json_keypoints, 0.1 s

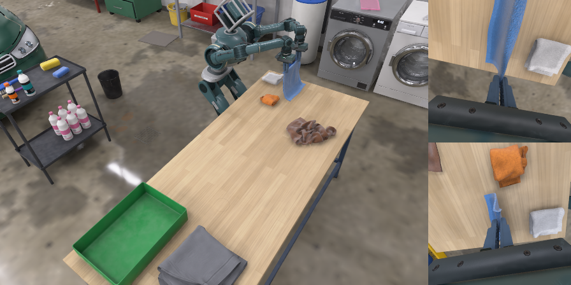R 517 -62 201, 10 1 -100, -100 1 -10, 4. L 520 121 200, 10 -1 -100, -99 2 -10, 4. Base. Camera 1280 -1814 1350, -45 56 -69, 80 60 -4
{"right": {"points": [505.6, -62.5, 320.6, 529.5, -61.7, 202.4, 505.2, -61.4, 200.0]}, "left": {"points": [507.8, 121.9, 319.7, 507.4, 121.6, 199.1, 531.7, 121.0, 201.5]}, "base": [0.0, 0.0, 0.000]}

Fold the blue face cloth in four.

{"right": {"points": [497.6, -62.0, 334.9, 519.2, -61.7, 216.4, 499.3, -61.5, 214.5]}, "left": {"points": [499.3, 122.0, 335.2, 501.1, 121.5, 214.8, 521.0, 121.2, 216.8]}, "base": [0.0, -0.2, 0.000]}
